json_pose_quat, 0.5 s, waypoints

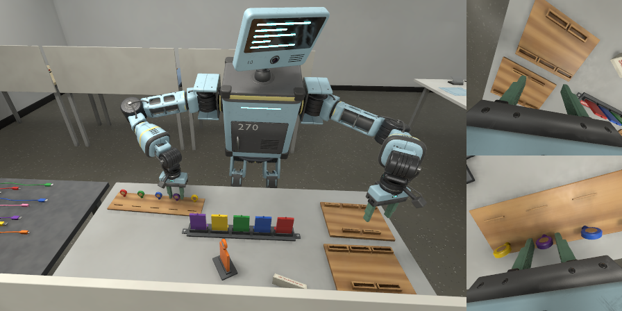R 334 -362 35, 0 0 -100, -3 -100 0, 42. L 542 394 195, 0 0 -100, 29 -96 0, 70. Base. Camera 1160 -49 816, -83 -6 -55, -7 100 1
{"right": {"position": [0.334, -0.362, 0.035], "rotation": [0.000, -1.000, 0.014, -0.002], "gripper": 0.042}, "left": {"position": [0.542, 0.394, 0.195], "rotation": [0.001, 0.989, 0.148, 0.001], "gripper": 0.070}, "base": [0.000, 0.000, 0.000]}

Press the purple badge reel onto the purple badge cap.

{"right": {"position": [0.334, -0.362, 0.038], "gripper": 0.022}, "left": {"rotation": [0.001, 0.989, 0.148, 0.000]}}
